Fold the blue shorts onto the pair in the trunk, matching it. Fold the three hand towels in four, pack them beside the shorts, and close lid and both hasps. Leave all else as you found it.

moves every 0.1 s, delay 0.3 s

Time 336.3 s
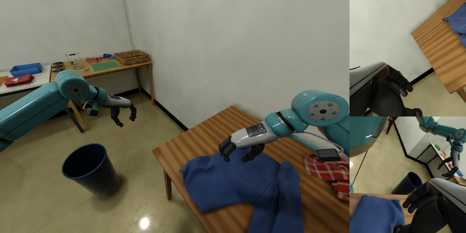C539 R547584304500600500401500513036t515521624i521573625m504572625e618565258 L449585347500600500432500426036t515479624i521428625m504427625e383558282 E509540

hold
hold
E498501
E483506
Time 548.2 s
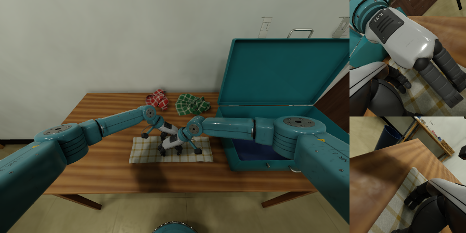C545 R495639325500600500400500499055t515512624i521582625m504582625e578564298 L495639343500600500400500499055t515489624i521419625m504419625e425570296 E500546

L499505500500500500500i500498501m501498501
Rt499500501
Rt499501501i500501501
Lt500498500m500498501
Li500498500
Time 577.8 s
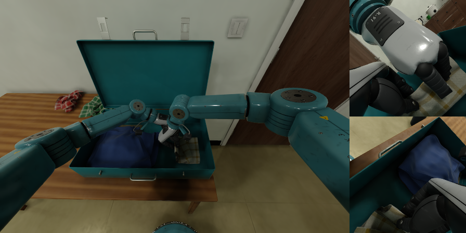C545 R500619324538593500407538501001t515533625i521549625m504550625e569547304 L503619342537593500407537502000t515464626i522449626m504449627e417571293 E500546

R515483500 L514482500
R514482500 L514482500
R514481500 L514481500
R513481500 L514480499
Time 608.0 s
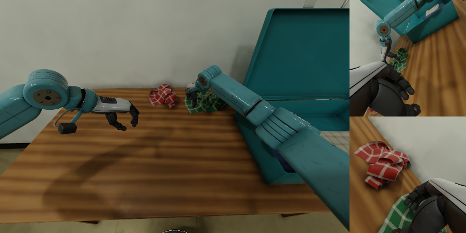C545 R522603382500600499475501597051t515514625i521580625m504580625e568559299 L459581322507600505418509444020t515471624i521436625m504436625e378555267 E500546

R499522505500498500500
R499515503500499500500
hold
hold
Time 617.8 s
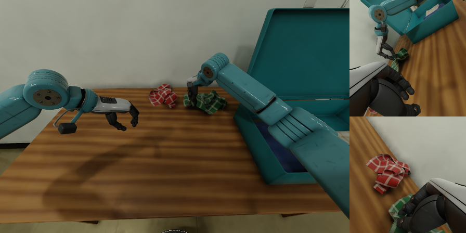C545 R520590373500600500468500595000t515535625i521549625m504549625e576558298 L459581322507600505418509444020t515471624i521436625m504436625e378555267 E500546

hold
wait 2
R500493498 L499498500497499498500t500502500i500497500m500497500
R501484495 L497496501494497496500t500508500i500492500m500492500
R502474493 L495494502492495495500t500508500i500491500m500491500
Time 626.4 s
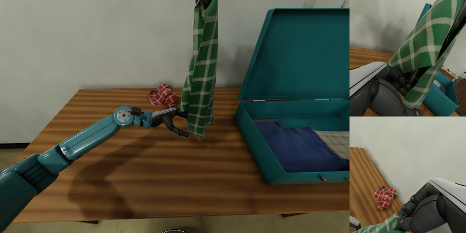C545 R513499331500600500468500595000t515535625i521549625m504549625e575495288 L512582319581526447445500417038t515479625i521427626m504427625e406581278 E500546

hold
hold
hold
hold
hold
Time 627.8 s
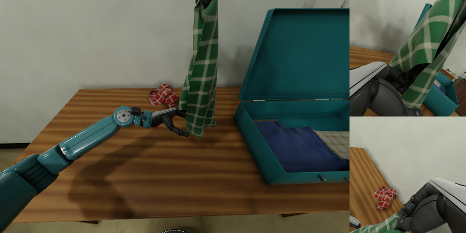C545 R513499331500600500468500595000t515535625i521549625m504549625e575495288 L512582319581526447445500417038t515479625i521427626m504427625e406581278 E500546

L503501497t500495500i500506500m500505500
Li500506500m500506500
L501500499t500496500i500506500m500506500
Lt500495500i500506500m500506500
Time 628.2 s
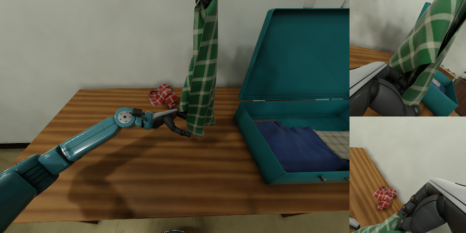C545 R513499331500600500468500595000t515535625i521549625m504549625e575495288 L513583318581526447445500417023t515472625i521434626m504434626e406581278 E500546

Lt500495500i500506500m500506500
Lt500495500i500506500m500506500
Lt500495500i500506500m500506500
Lt500495500i500507500m500506500
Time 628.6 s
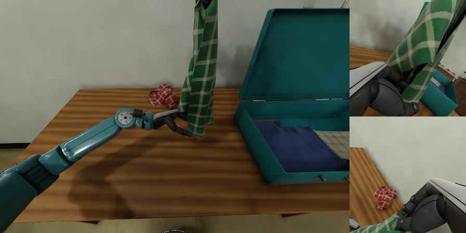C545 R513499331500600500468500595000t515535625i521549625m504549625e575495288 L514583318581526447445500417011t515467625i521441626m504441626e406581278 E500546

Lt500495500i500507499m500506500
Lt500494499i500507498m500506499
Lt500492499i500506498m500506499
Lt500494499i500504499m500502499
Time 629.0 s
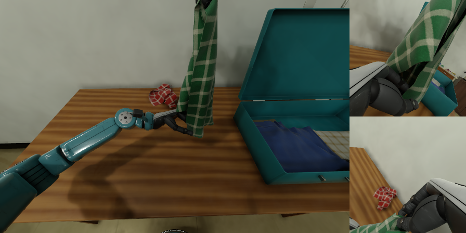C545 R513499331500600500468500595000t515535625i521549625m504549625e575495288 L514583318581526447445500417000t515462625i521447626m504447626e406581278 E500546

Lt501489497i499506498m501503498
Lt501485495i499509496m501504497
hold
hold
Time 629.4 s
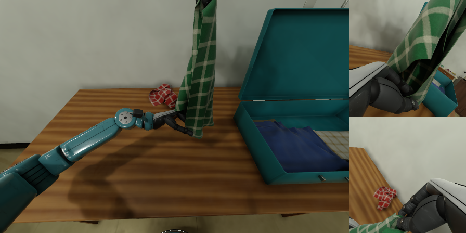C545 R513499331500600500468500595000t515535625i521549625m504549625e575495288 L514583318581526447445500417000t515462626i522449626m504451626e406581278 E500546

Li498508497
hold
hold
hold
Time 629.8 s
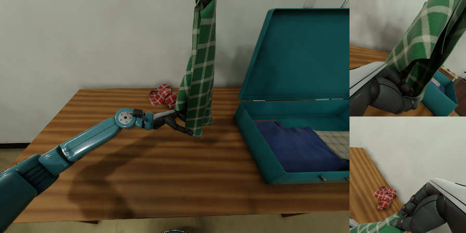C545 R513499331500600500468500595000t515535625i521549625m504549625e576495288 L514583318581526447445500417000t514461625i522450625m504450626e406581278 E500546

hold
hold
hold
hold
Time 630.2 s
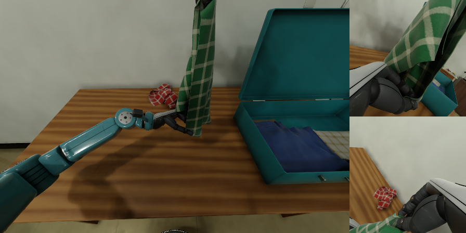C545 R513499331500600500468500595000t515535625i521549625m504549625e576495288 L514583318581526447445500417000t513461625i521450625m504451625e406581278 E500546

hold
hold
hold
hold
hold
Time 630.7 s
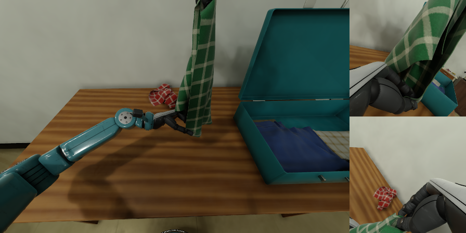C545 R513499331500600500468500595000t515535625i521549625m504549625e576495288 L514583318581526447445500417000t513461625i521450625m504451625e406581278 E500546

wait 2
R506501500500499500500 L496493500501500502500
R512503499500498501500 L491486499503500505500
R518504499499497502500 L487478500506500508500
R522506499498496502500 L484472500507500510500
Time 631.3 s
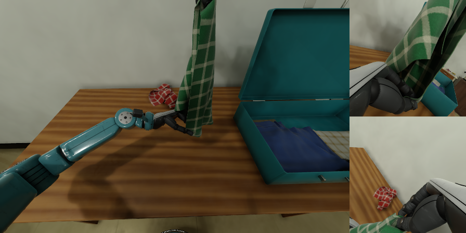C545 R513499331500600500468500595000t515535625i521549625m504549625e576495288 L514583318581526447445500417000t513461625i521450625m504451625e406581278 E500546

R523507499498496502500 L482469500507500511500e481463510
R523508498499496502500 L482469500507500512500
R523508497499496502500 L483469500508500512500
R522509497499495503500 L484469500508500512500
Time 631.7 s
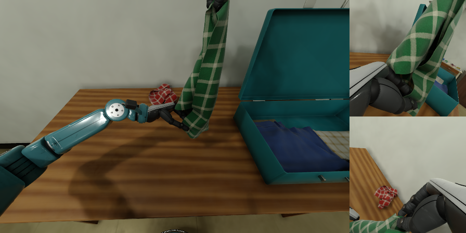C545 R520500330497600499464500593000t515535625i521549625m504549625e583498288 L509575318578537449445501416000t513461625i521450625m504451625e400572280 E500546

R521510497498495503500 L485469500508501512500
R519511498498496503500 L486469501508502513500
R518512497498496502500 L487469502509503512500
R518513496498496502500 L487470502510504512500
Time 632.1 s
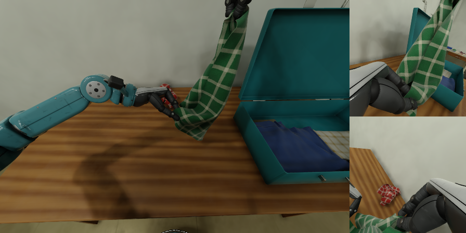C545 R529504329494600498458500591000t515535625i521549625m504549625e592504287 L501562318570556455445500416000t513461625i521450625m504451625e394557283 E500546

R518514496498496503500 L488471501510505512500
R518515496498497503500 L488471502510505512500
R517517495498497503500 L489472503509505511500
R516517495497496503500 L489473503509504511500
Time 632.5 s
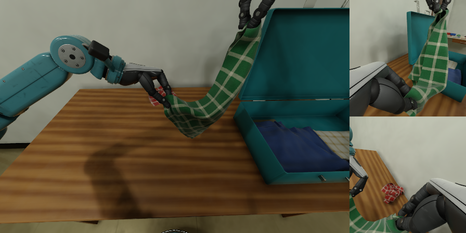C545 R537509328491599495453500588000t515535625i521549625m504549625e600510285 L495550319557573461442501418000t513461625i521450625m504451625e394545286 E500546

R515517495497496503500e518515489 L490473503510504512500
R514518495498497503500 L490473503510505512500
R513518495498497503500 L492474503510505512500
R511518495498496503500 L493476502510504511500
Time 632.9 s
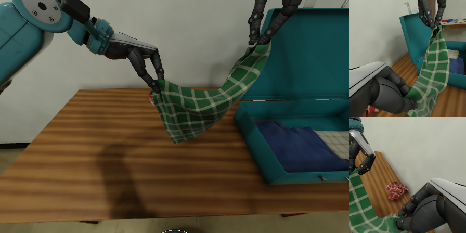C545 R544516326486599491448501586000t515535625i521549625m504549625e608518282 L489539320541586469437502423000t513461625i521450625m504451625e396534289 E500546

R508517495498496503500 L494477502510504511500e511473501
R506516495498497503500 L496478501509505511500e511474500
R504515496498497503500 L497479501510506510500
R502514496497498504500 L499479501511507509500
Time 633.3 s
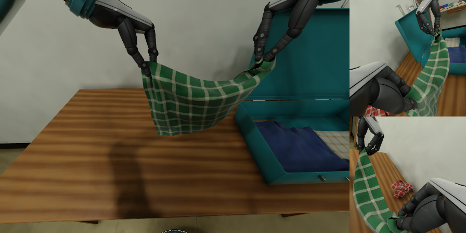C545 R549523324482598488444500583000t515535625i521549625m504549625e615524277 L485528322524595480431502427000t513461625i521450625m504451625e401524290 E500546

R499514496497499504500 L499480501511508507500
R499514496497500504500 L499481500512509505500
R497513496497500504500 L498481500512509504500
R496513496497500504500 L498482500511509505500
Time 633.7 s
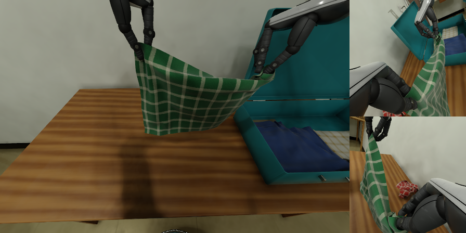C545 R551530321478596484440500580000t515535625i521549625m504549625e619529274 L483519322508599493425502434000t513461625i521450625m504451625e405514290 E500546

R494514497497500504500 L499482500511510505500
R494514497497500504500 L499482500512510505500
R492513496497500504500 L499483499512509505500
R490512496497500504500 L499484499511509505500
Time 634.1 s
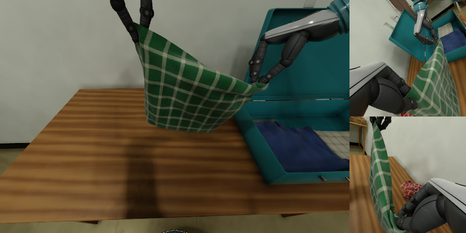C545 R549535320473594480440500580000t515535625i521549625m504549625e621533272 L482512323501600509417506445000t513461625i521450625m504451625e407509289 E500546

R489513496497500504500 L499484499511510505500
R488513496497500504500 L499484500511510504500
R486512496497500504500 L499485500512509504500
R485512497497500504500e499504501 L499486500512509505500
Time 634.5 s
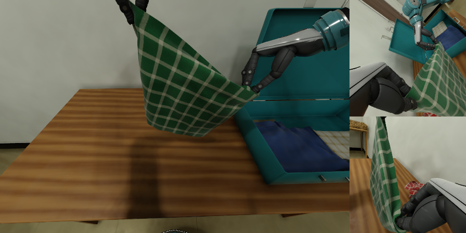C545 R546541318467591476440500580000t515535625i521550625m504549625e622537271 L481504324496597526410508458000t513461625i521450625m504451625e409506289 E500546

R483513497497500504500 L498486499512509505500
R482512497498500504500 L498486499511510505500
R480511496498500504500 L499487499511510505500
R479511497497500504500 L499489499511509505500
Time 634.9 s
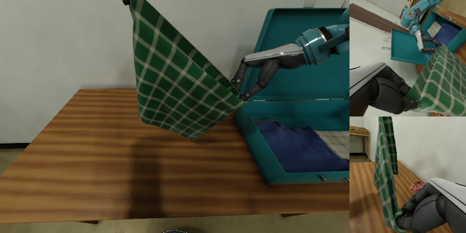C545 R540546316462588472440500580000t515535625i521550625m504549625e622539271 L481498324495590542404507472000t513460625i521450626m504450625e409504288 E500546

R480511497497500503500 L499490499510508504500e496497496
R481510498498500503500 L499491499509507503500
R484507498499500503500 L499493499507506503500
R488505498499500502500 L500495499505505502500
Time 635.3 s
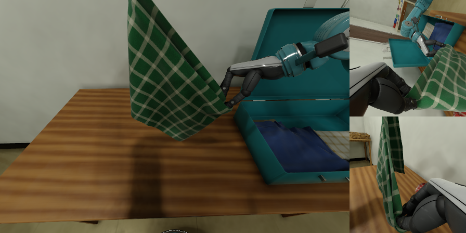C545 R531550315457585468441500580000t515536625i521550626m504549625e620542273 L481492324495582557401503487000t513460625i521449626m504450625e409502287 E500546

R494503499 L500497500503503501500
hold
hold
hold
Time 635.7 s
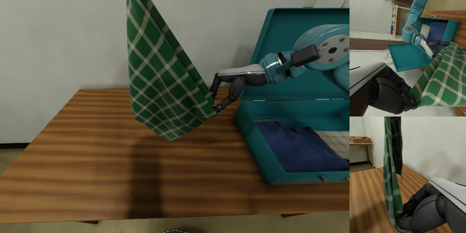C545 R524553314454582466441500581000t515536625i521550626m504549625e617544276 L481489324498575566400500496000t513460625i521449626m504450625e408501286 E500546

hold
hold
hold
hold
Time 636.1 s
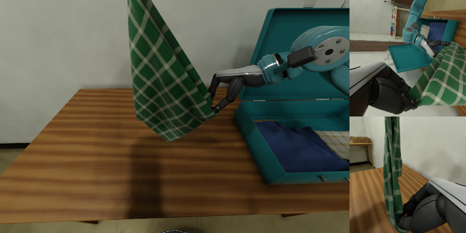C545 R524553314454582466441500581000t515536625i521550626m504549625e617544276 L481489324498574567400500497000t513460625i521449626m504450625e408502286 E500546

R497505499499500502500
R493509498498500503500
R489512497497501505500
R486514496496502506500
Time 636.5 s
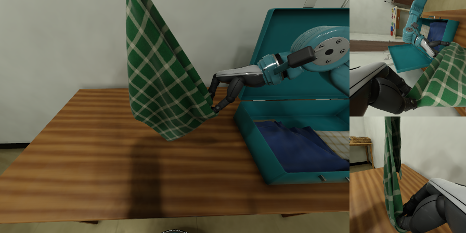C545 R524553314454582466441500581000t515536625i521550626m504549625e617544276 L481489324498574567400500497000t513460625i521449626m504450625e408502286 E500546

R485517496496502507500
R486517496496502506500
R489512497497502505500
R492508497498501504500
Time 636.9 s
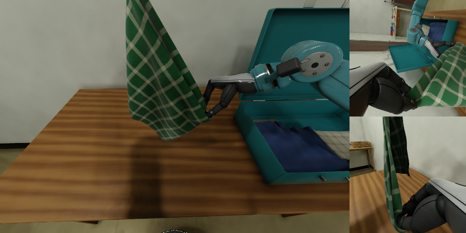C545 R519557312448577463442500581000t515536625i521550626m504549625e617548276 L481489324498574567400500497000t514460625i521449626m504450625e408502286 E500546

R496505498
hold
R500502500500500500500
hold
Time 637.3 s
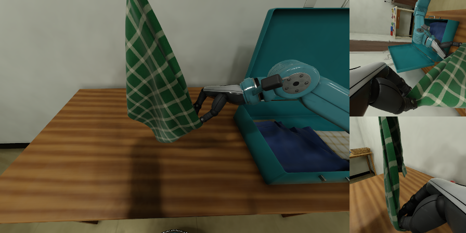C545 R514562311442571461444500583000t515536625i521550626m504548625e616552275 L481489324498574567400500497000t514460625i521449626m504450625e408502286 E500546

hold
R500500500
hold
hold
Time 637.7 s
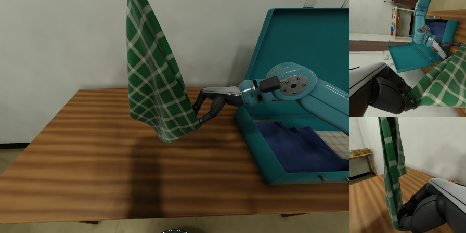C545 R514563311441571460444500583000t515536625i521550626m504548625e616553275 L481489324498574567400500497000t514460625i521449626m504450625e408502286 E500546

hold
Ri499494497
Rt500504499i500502500m500505501
Rt500492500i500514501m500515501
